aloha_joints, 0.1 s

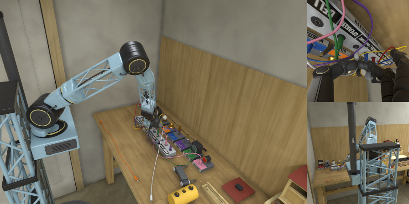R joints 25 53 29 117 -50 -11 -96, 729 120 88, 40 46 -79, -73 69 3, 0, tips 0 -12 159, 30 94 176, 0 6 162, -30 94 176. Torso joints 664. Base. Camera 112 -981 973, 42 77 -47, 89 -46 5
[0.437, 0.930, 0.510, 2.048, -0.865, -0.195, -1.683, 0.00, 0.000, -0.012, 0.159, 0.030, 0.094, 0.176, 0.000, 0.006, 0.162, -0.030, 0.094, 0.176, 0.664, 0.000, 0.000, 0.000]

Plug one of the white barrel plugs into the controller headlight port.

[0.418, 0.942, 0.498, 2.034, -0.858, -0.200, -1.685, 0.00, 0.000, 0.002, 0.150, 0.030, 0.094, 0.177, 0.000, -0.016, 0.146, -0.030, 0.094, 0.177, 0.664, 0.000, 0.000, 0.000]
